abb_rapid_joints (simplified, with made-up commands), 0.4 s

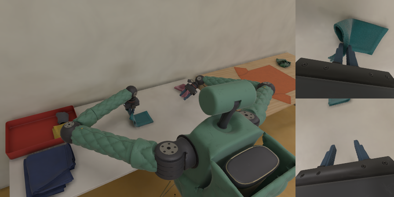R joints 77 72 -95 100 133 -57 -83, 711 -389 916, 0 74 -67, 100 0 0, 50. L joints 75 41 -85 110 79 -86 66, 714 109 919, -1 -6 -100, -4 -100 6, 11. Torso joints 706. Base. Camera -257 600 1990, 64 -41 -65, -48 -88 9
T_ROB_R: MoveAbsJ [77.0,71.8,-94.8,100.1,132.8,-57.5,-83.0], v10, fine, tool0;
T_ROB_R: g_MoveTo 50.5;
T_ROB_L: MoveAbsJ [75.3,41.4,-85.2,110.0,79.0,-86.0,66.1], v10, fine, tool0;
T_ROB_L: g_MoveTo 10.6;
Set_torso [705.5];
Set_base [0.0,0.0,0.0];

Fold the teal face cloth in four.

T_ROB_R: MoveAbsJ [77.0,71.8,-94.8,100.2,132.7,-57.4,-82.9], v10, fine, tool0;
T_ROB_L: MoveAbsJ [79.9,29.0,-91.2,105.6,76.3,-98.3,74.8], v200, fine, tool0;
T_ROB_L: g_MoveTo 5.8;
